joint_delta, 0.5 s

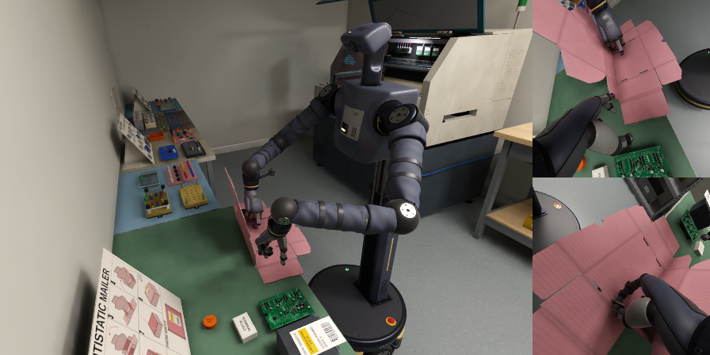R joints 45 22 -59 85 52 -80 -52, 521 -85 890, 22 -39 -90, -11 90 -41, 19, tips 21 45 122, 22 61 122, 2 97 119, -10 40 67, -21 39 61. L joints 44 43 -38 82 74 -86 -53, 546 292 972, -7 23 -97, -26 93 24, 72, tips 20 -33 125, 24 -134 107, 6 -106 126, -10 -41 66, -21 -39 61. Torso joints 814. Base. Camera 790 947 1613, -28 -85 -45, -94 34 -5

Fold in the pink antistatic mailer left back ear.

R499494490481494499494485t499516493i500493498m502502502r500500500l500500500 L575408435309454493325501t500500500i500499499m500500500r500500500l500499500 B500500500
